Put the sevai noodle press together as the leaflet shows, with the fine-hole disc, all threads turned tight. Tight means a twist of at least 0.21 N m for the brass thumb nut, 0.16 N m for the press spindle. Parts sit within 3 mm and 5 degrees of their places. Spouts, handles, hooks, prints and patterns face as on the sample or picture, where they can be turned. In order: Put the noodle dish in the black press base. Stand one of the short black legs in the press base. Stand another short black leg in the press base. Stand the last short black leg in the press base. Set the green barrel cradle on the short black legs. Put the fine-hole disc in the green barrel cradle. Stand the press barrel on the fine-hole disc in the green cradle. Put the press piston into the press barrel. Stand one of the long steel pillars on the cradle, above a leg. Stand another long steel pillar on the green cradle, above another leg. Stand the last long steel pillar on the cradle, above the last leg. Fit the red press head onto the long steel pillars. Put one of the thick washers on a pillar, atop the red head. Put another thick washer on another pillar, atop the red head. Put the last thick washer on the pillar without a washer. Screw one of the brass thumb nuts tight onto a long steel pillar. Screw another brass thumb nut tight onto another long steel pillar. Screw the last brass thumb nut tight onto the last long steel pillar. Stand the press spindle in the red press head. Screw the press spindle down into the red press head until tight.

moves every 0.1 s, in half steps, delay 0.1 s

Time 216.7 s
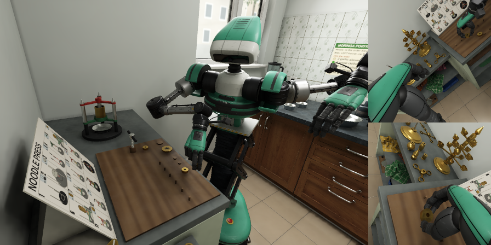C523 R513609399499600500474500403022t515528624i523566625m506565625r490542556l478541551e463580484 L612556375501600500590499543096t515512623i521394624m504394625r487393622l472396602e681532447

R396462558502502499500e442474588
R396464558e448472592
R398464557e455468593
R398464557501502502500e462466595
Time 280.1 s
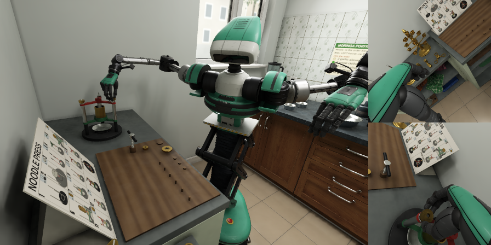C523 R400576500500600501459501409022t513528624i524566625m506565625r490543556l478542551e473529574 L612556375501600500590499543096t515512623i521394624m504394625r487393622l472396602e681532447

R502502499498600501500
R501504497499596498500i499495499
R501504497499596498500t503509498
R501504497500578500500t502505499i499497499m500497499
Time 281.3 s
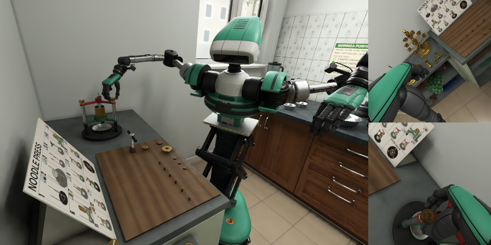C523 R400576500500600501446501416030t514524624i524570625m505569625r490543556l478542551e476524574 L612556375501600500590499543096t515512623i521394624m504394625r487393622l472396602e681532447

R498500501499390503500m501501500r500498506l501498505
R498500501501390502500t501503500i500498500m501497500r500497510l501497509
R497500499500390500500t501505500i500495500m501495500l501498507
R500500500502394499500m500495500
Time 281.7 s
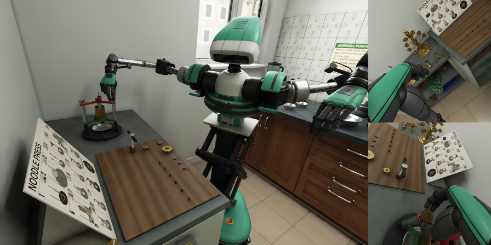C523 R400576500500600500527500404026t515526624i524567625m506567626r490540565l479539559e460541563 L612555375501600500590499543096t515512623i521394624m504394625r487393622l472396602e681532447

R500502500502430499500t501504499i499499500m500498499
R500502500503476501500t500511497i499497499m500497498r500500498l500500498
R501500502503532501500t500515495i499496498m500495497r500500497l501500497
R501500502503576501500t499514496i499495498r500500497
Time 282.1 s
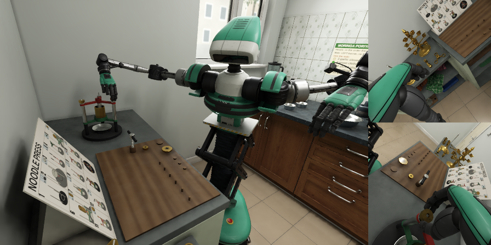C523 R400577499500600500553500415023t517528624i523565625m507565625r490540565l479539559e455546555 L611556375501600500590499543096t515512623i521394624m504394625r487393622l472396602e681532447

R501498502502602499500t500515496m499495498r500500497l501501497
R503498501500610500500i499494499m499494498r500500497
R502498499498610501500t502517495i499493498m499492497r500500497l500500498
R500500500499610503500m500492497r500500497l500500498
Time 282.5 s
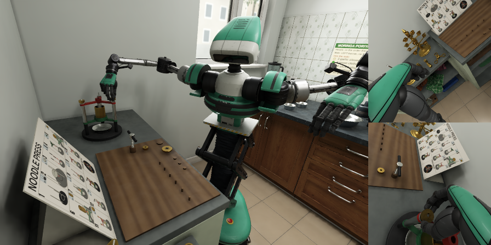C523 R400576500500600501478501402022t515529624i523565625m506566624r490540561l479540555e470532572 L612555375501600500590499543096t515512623i521394624m504394625r487393622l472396602e681532447

R500498500498604501500t503518495i499492498m500491497l500500498
R502498499500600500500t502517495r500501497l500501498e546418500
R501498497500596500500
R501498497501596502500t502515496i499492498l500501499
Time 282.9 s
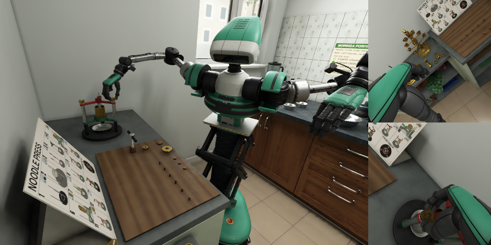C523 R400576500500600501421500439022t515529624i523565625m506566625r490540558l479540552e479516572 L612555375501600500590499543096t515512623i521394624m504394625r487393622l472396602e681532447

R501498497501580502500t501509498i499496499m500495499
R501498497500546500500t500502500i500499500m500499500r500500501
R500498500500502500500t500499500i500501500m500501500l500499501
R499500503500454500500t501499500i500502500
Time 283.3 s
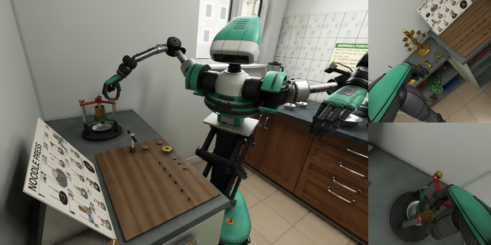C523 R400576499499600501405499468024t514528624i524566625m506567625r490540558l478541552e481506567 L612556375501600500590499543096t515512623i521394624m504394625r487393622l472396602e681532447

R499500503500422500500t501498500i500502500m500501500
R499500503500406500500i500502500m500502500
R498500501500404500500t500498500i500501500
R497500499500400500500
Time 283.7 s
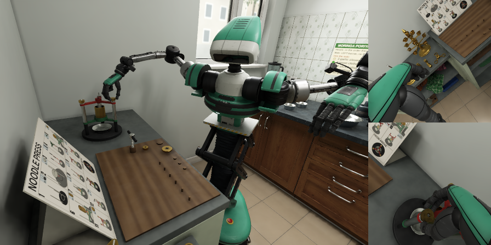C523 R400576500500600500438500422028t515526624i524568625m506569625r490540558l478540553e477523574 L612556375501600500590499543096t515512623i521394624m504394625r487393622l472396602e682532447

R497500499500394500500r500500501l501500501
R498500501500390500500t500499500i500501500r500500504l501499504
R498500501501388502500t500501500i500499500m500499500r500500508l500499507
R498500501501390502500t500505500i500496500m500495500
